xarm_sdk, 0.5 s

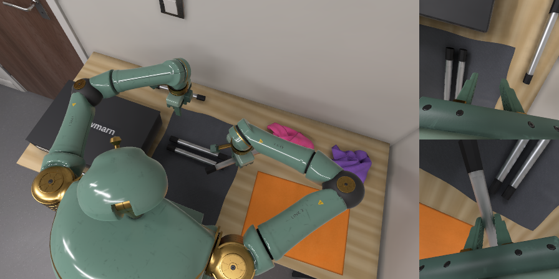R 427 -163 907, 1 0 -100, 72 70 1, 21. L 537 95 934, 0 -1 -100, 100 1 0, 42. Base. Camera 61 -181 1838, 39 13 -91, 36 -93 2
right.set_servo_cartesian([426.9, -163.2, 907.4, 179.6, 0.3, 134.3])
right.set_gripper_position(164)
left.set_servo_cartesian([537.1, 95.5, 934.2, -179.8, 0.4, 90.6])
left.set_gripper_position(326)
base.move(0.0, 0.0, 0.0)

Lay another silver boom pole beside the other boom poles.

right.set_servo_cartesian([437.6, -104.3, 908.0, 179.3, -0.1, 114.8])
right.set_gripper_position(88)
left.set_servo_cartesian([609.2, 138.7, 932.4, -180.1, 0.4, 91.9])
left.set_gripper_position(327)
base.move(0.0, 0.1, 0.0)
